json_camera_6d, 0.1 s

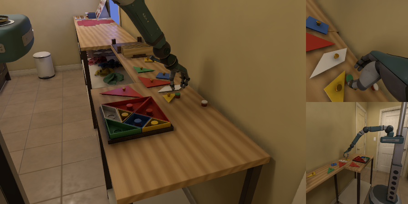R 123 -77 1123, 0 87 48, 83 -27 49, 41, tips 15 19 124, 21 75 125, 4 75 125. Base. Camera 532, -1 -88 -48
{"arm": {"position": [0.123, -0.077, 1.123], "rotation": [-0.560, -0.401, 0.725, 0.829, -0.273, 0.489], "gripper": 0.041, "thumb": [0.015, 0.019, 0.124], "index": [0.021, 0.075, 0.125], "middle": [0.004, 0.075, 0.125]}, "base": [0.000, 0.000, 0.000]}

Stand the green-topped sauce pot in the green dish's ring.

{"arm": {"position": [0.124, -0.073, 1.125], "rotation": [-0.559, -0.400, 0.726, 0.829, -0.275, 0.486], "gripper": 0.041, "thumb": [0.015, 0.018, 0.124], "index": [0.021, 0.075, 0.125], "middle": [0.004, 0.075, 0.125]}, "base": [0.000, 0.000, 0.000]}
